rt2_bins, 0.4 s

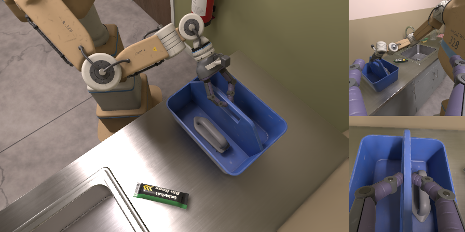R 514 -475 227, 43 -61 -66, -82 -57 -1, 5, tips 0 -11 145, 0 11 146. L 307 103 521, -17 -98 -7, -98 17 -6, 126, tips 0 75 146, 0 -74 147. Camera 358 -795 793, -1 44 -90, 100 -5 -3

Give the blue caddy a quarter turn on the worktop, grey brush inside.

0 128 128 131 128 128 128 255 128 128 128 128 128 128 128 128 128 128 128 128 0 128 128 128 128 128 128
